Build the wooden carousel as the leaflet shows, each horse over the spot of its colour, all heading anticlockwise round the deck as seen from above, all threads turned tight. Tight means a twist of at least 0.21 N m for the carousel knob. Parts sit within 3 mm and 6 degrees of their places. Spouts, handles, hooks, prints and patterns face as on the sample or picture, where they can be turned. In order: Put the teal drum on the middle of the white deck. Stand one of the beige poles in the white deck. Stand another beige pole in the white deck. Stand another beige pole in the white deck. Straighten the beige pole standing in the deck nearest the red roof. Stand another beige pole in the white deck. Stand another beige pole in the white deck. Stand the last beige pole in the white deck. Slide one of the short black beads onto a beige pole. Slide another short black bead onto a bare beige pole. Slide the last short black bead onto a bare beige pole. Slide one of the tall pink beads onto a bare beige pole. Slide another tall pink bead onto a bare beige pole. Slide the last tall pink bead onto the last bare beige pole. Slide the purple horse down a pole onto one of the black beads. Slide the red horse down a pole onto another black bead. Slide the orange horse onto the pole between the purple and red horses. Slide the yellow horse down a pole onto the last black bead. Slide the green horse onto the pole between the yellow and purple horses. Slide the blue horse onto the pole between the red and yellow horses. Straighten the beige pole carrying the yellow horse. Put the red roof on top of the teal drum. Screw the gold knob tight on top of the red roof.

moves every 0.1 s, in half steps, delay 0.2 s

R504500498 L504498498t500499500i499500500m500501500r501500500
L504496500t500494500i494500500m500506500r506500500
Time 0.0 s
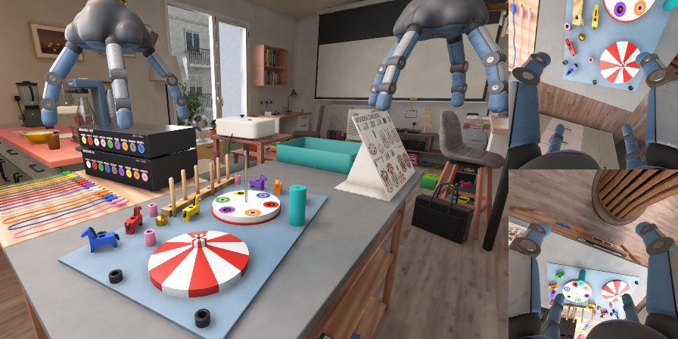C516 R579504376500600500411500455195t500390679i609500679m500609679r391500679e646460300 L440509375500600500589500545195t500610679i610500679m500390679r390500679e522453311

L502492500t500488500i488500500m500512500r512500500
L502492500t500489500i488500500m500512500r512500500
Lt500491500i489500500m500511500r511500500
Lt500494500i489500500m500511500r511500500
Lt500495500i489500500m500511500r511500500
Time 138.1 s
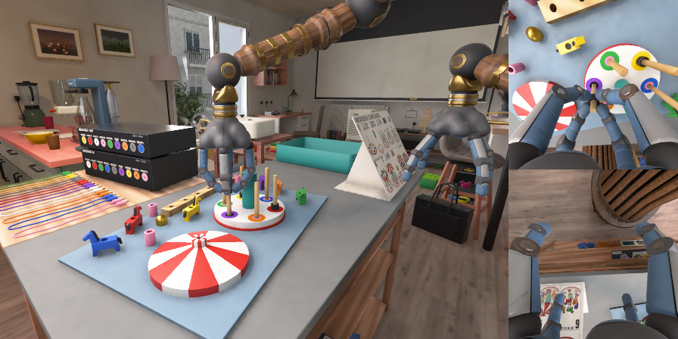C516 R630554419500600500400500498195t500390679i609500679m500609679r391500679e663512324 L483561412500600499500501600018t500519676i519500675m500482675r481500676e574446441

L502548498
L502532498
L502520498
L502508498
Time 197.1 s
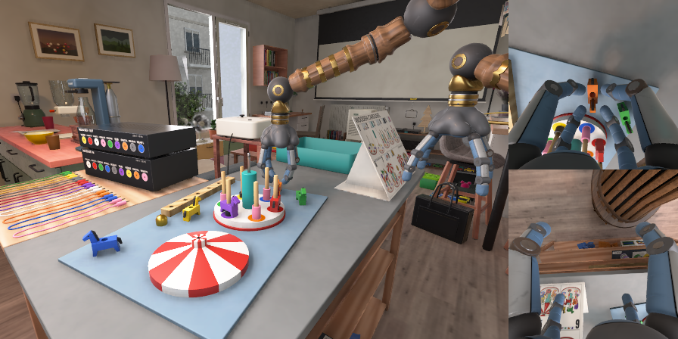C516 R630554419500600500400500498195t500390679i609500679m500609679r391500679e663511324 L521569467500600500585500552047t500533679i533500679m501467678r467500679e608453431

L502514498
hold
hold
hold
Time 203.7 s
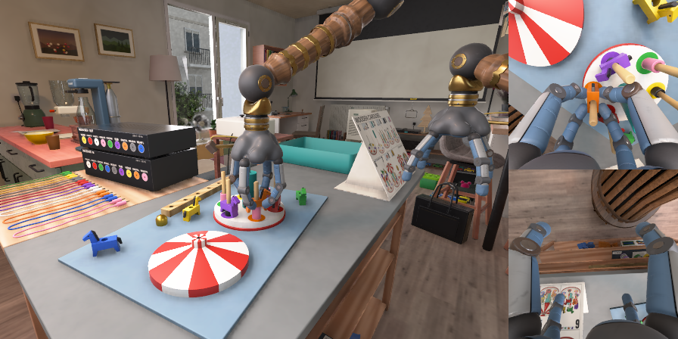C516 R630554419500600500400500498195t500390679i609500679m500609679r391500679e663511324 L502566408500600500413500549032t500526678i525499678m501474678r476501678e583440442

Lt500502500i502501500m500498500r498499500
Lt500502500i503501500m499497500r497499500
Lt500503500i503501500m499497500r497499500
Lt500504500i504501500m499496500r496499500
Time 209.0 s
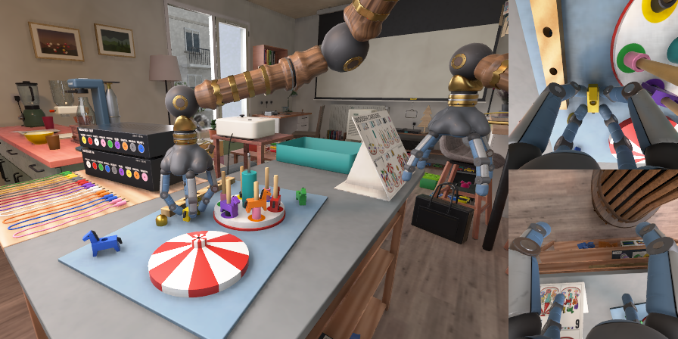C516 R630554419500600500400500498195t500390679i609500679m500609679r391500679e663511324 L456576420500600500595500533037t500528680i528500680m500471679r471500679e556474422

Lt500495497i492501496m500506497r506499497
Lt500492496i488501494m499509495r508499495
L502488498
L502472498i490503495r507498496
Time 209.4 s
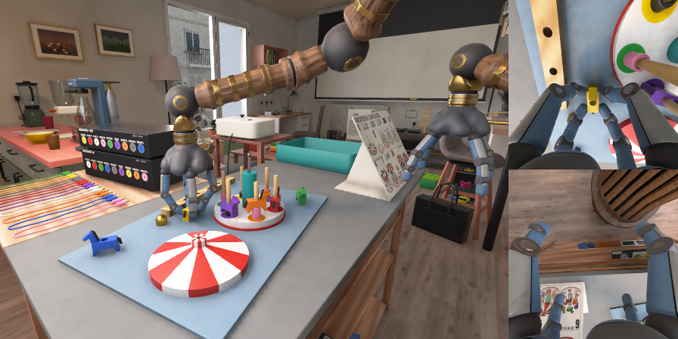C516 R630554419500600500400500498195t500390679i609500679m500609679r391500679e663511324 L456576420500600500595500533033t500526679i526499679m501473679r474501679e556474422

L504448500t500495498i491505496m497506497r506496497
L504424500500498500500i492506496
L510412504500484500500e513460532
L518412509500466500500e517448539
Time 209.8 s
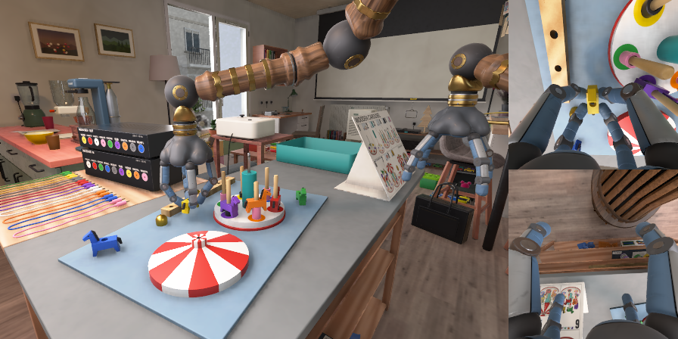C516 R630554419500600500400500498195t500390679i609500679m500609679r391500679e663511324 L457569420500600500594500533029t500524678i525497678m502475678r476502678e557473424

L529422517500450500500i492506496m496505497r505495497e524444541
L535438521498438500500e527444537
L537456523498434498500
L537466523500432498500i492507496m496505498r505494498
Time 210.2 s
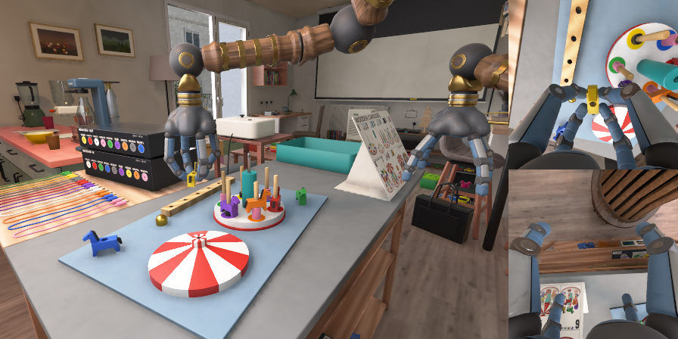C516 R630554419500600500400500498195t500390679i609500679m500609679r391500679e663512324 L461551423499600501581500559029t500524679i525498678m502475677r476502678e562463432

L537474523500432500500
L537478523500434500500
L537482523500434500500e525454521
L537484523498434500500m495506497
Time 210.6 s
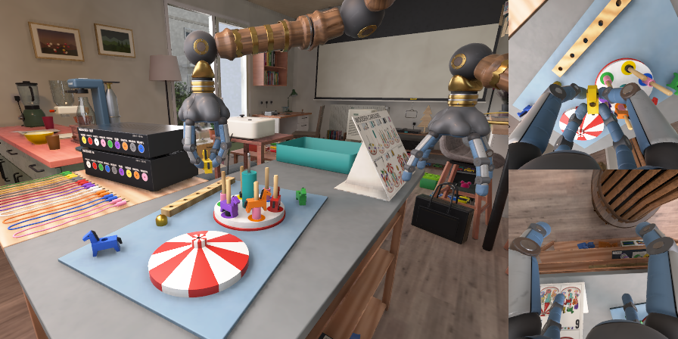C516 R630554419500600500400500498195t500390679i609500679m500609679r391500679e663512324 L469544428500600501541500591030t500524679i525498678m502475677r475501678e569452438

L537484525498434498500
L537484523500434500500
L539484523500432500500
L539486523500432500500t501495497m494506498e524460511
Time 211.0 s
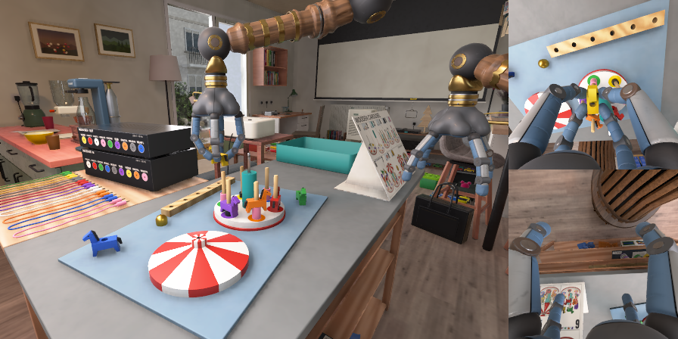C516 R630554419500600500400500498195t500390679i609500679m500609679r391500679e663512324 L476541434500600500492500600030t500524679i525498678m502475677r475501678e576443442

L537490523500434500500e522462509
L537496523500434500500e522468507
L537508521498434500500e520476505
L535522521498436500500
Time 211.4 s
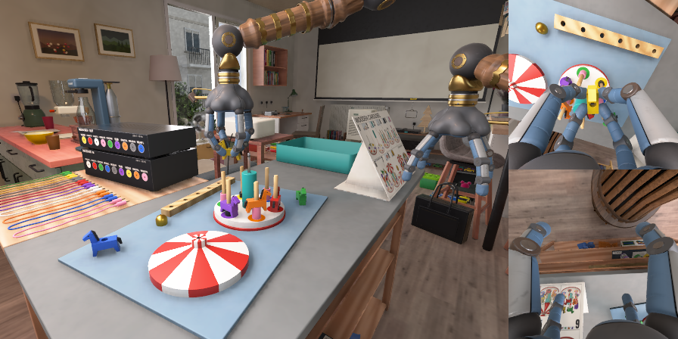C516 R630554419500600500400500498195t500390679i609500679m500609679r391500679e663511324 L484539439500600500444500583030t500524678i525498678m501475678r475501678e582434444

L529532517500450500500
L518536509500472500500
L508528502500488500500
hold
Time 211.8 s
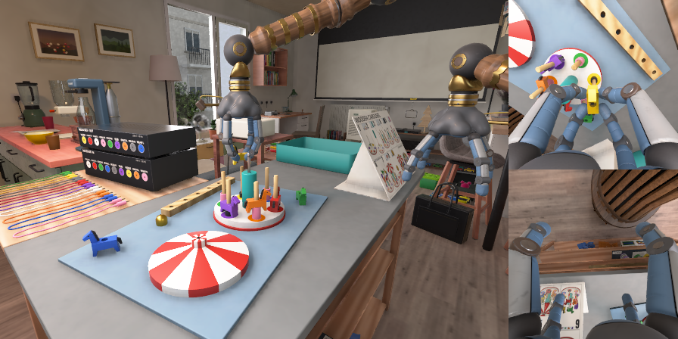C516 R630554419500600500400500498195t500390679i609500679m500609679r391500679e663512324 L491545443500600499415500552030t500524678i525498678m501475678r475501678e586431445

hold
hold
hold
L500500500502502500500
L498504500502504500500
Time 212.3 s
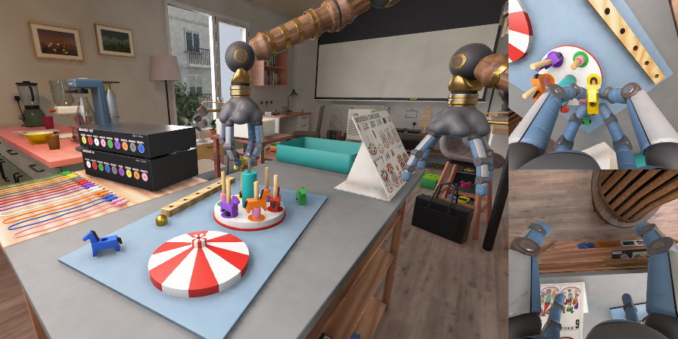C516 R630554419500600500400500498195t500390679i609500679m500609679r391500679e663512324 L491548444500600499413500550030t500524678i525498678m501475678r475501678e586433444

L498508500500504500500
L500508498
L502508498
L502506498
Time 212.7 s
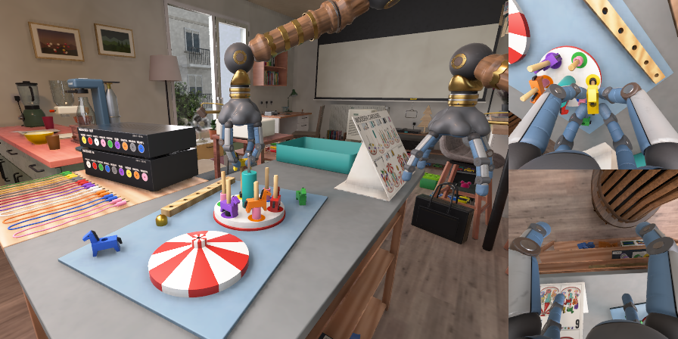C516 R630554419500600500400500498195t500390679i609500679m500609679r391500679e663512324 L491549444500600500414500552030t500524678i525498678m501475678r475501678e585434444

L502502498
hold
L502498498
hold
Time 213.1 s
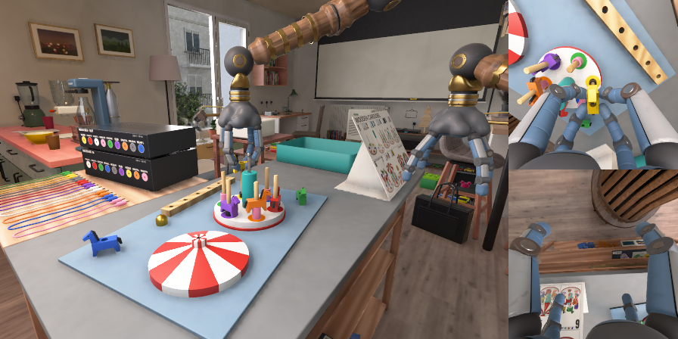C516 R630554419500600500400500498195t500390679i609500679m500609679r391500679e663512324 L491551444500600500414500552030t500524678i525498678m501475678r475501678e585436444

L502500498
L504510498
L506522496
L506540496
L504556498e488532490
L502560498e484534489
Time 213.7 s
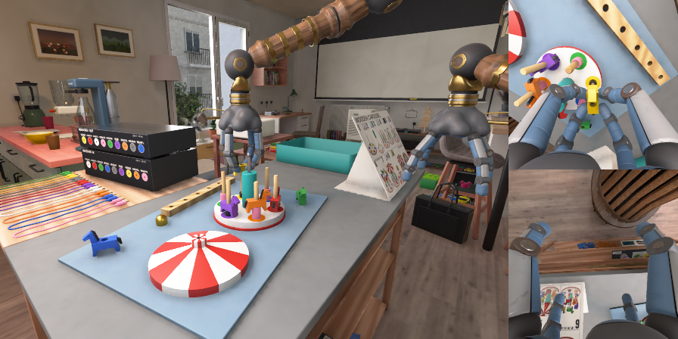C516 R630554419500600500400500498195t500390679i609500679m500609679r391500679e663512324 L491554444500600500414500552030t500524678i525498678m501475678r475501678e584437443

L502556498e486534489
L504542498e492526490
L502524498
L502508498
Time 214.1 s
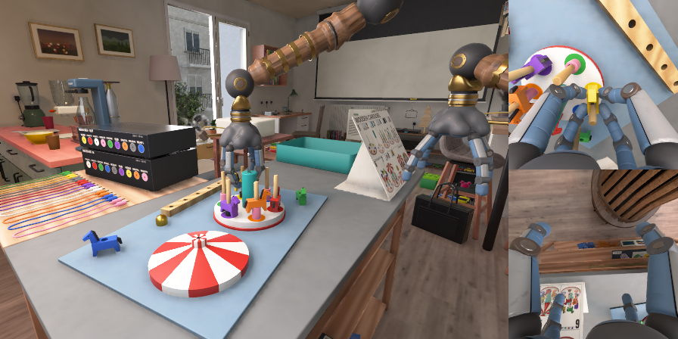C516 R630554419500600500400500498195t500390679i609500679m500609679r391500679e663511324 L491567444501600499414501552030t500524678i525498678m501475678r475501678e581444441

hold
hold
hold
Lt501497499i494504498m496504498r504496498
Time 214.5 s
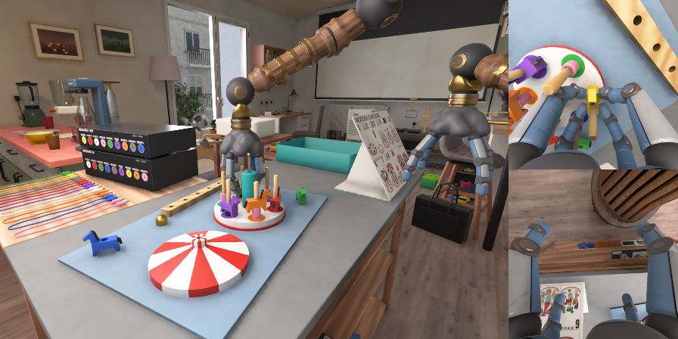C516 R630554419500600500400500498195t500390679i609500679m500609679r391500679e663511324 L491571444500600500414500552030t500524678i525498678m501475678r475501678e581447440

Lt500499500i498502500m499501500r501499500
Lt500501500i501500500m500499500r499500500
Lt500501500i501500500m500498500r498500500
Lt500502500i502501500m499498500r498499500
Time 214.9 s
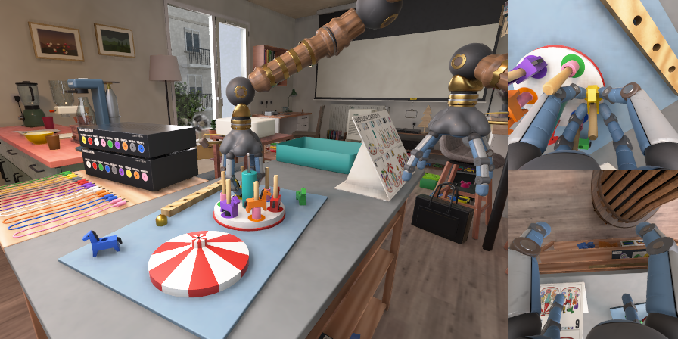C516 R630554419500600500400500498195t500390679i609500679m500609679r391500679e663511324 L491570444500600500414500552030t500525678i525497679m502475678r475502678e581447440

Lt500503500i503501500m499497500r497499500
Lt500506499i506502499m499494500r494499500
Lt500506500i506502500
Lr496499500
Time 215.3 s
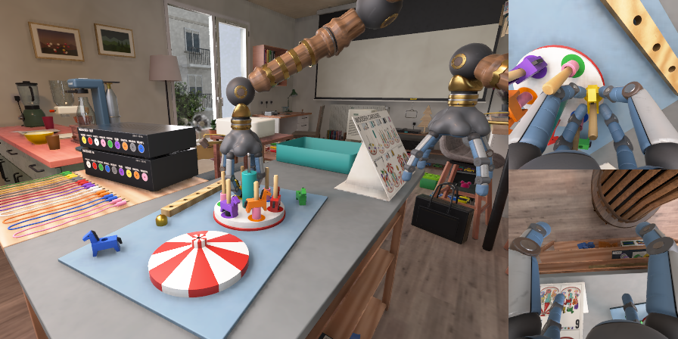C516 R630554419500600500400500498195t500390679i609500679m500609679r391500679e663511324 L491571444500600500414500552036t500528679i528497679m501472678r472502678e581447440

Li502502501m499498501r498499501
L502496498
L504492498i501502501r499499501
L508484500i501501500
L506470500
